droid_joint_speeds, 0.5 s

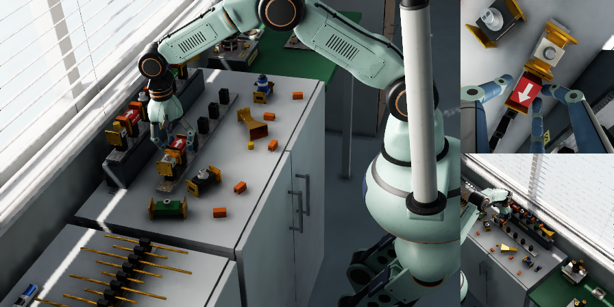R joints -13 40 72 -1 63 14, 573 137 76, -3 1 -100, 100 -1 -3, 40, tips 0 -53 146, 14 8 147, -13 8 147. Torso joints 272. Base. Camera -125 1326 1002, 33 -74 -58, -93 -35 -9

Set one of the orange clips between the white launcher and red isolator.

[-0.16, -0.26, 0.24, -0.02, 0.02, -0.42, 0.72, 0.000, 0.000, 0.000, 0.000, 0.000, 0.000, 0.000, 0.000, 0.000, 0.000, 0.000, 0.000, 0.000]
